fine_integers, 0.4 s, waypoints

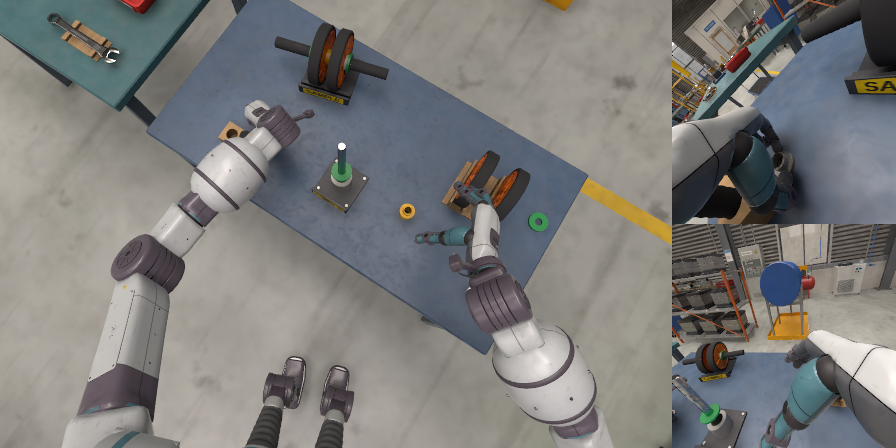R 629 -215 309, 29 55 -78, 88 -47 0, 119, tips 21 -14 152, 30 130 154, 6 130 155. L 850 292 3, -9 8 -99, -62 -78 -1, 19, tips 24 -30 134, 26 -85 135, 8 -54 87. Camera 408 -39 1154, 18 5 -98, 21 -98 -1
62878,-21512,30877,-22990,-13837,-7989,11900,2136,-1360,15191,2992,12961,15360,577,13028,15451,85003,29212,333,-29177,10200,1755,1908,2440,-2986,13371,2564,-8463,13506,841,-5405,8701

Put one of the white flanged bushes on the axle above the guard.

62889,-21511,30872,-22990,-13834,-7984,11900,2125,-1353,15192,2996,12954,15362,572,13023,15453,85977,27484,2111,-29178,10199,1759,381,2474,-3944,13075,2706,-7456,13195,841,-5487,8353
